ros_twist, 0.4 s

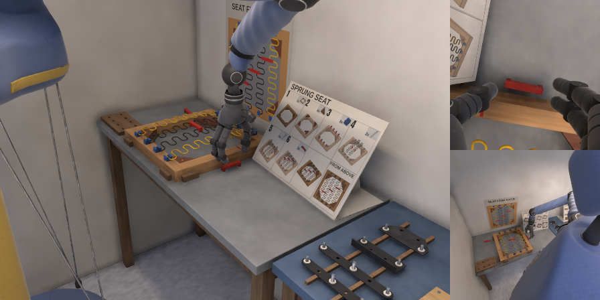R 517 -472 66, 0 0 -100, -97 24 0, 80, tips 0 -52 177, 15 50 179, -15 51 178. Base. Camera -541 -1128 696, 75 49 -45, 55 -84 0

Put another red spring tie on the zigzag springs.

twist: {linear: {x: -0.002, y: -0.001, z: -0.027}, angular: {x: 0.00, y: 0.00, z: 0.00}}
gripper: {position: 0.081}
thumb: {thumb_x: 0.000, thumb_y: 0.000, thumb_z: 0.000}
index: {index_x: 0.000, index_y: 0.000, index_z: 0.000}
middle: {middle_x: 0.000, middle_y: 0.000, middle_z: 0.000}
cmd_vel: {linear: {x: 0.000, y: 0.000}, angular: {z: 0.000}}
